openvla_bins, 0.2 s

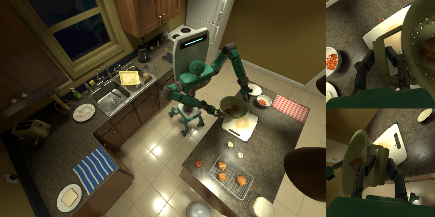R 548 61 1293, 88 44 19, -46 69 56, 23. L 860 -79 1374, 36 90 24, -89 41 -22, 25. Base. Camera 1349, -4 -54 -84

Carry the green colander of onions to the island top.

128 128 128 128 128 128 0 128 128 128 128 128 128 0 125 130 131
